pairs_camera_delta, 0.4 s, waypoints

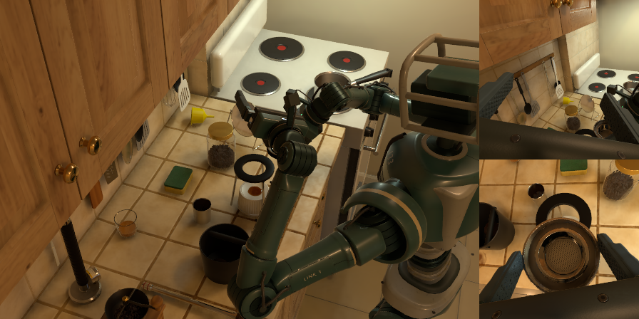R 123 -44 1626, -58 56 59, 10 -67 73, 92. L 53 -125 1269, -27 -59 76, 90 14 42, 110. Base. Camera 1329, 0 -74 -67

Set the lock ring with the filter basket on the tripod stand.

R: position x=-9 y=-35 z=+69 rotation rx=-0.3 ry=-3.8 rz=-3.2 grip=-13 | L: position x=+0 y=+0 z=+0 | base forward=+0 left=+0 turn_left=+0.0
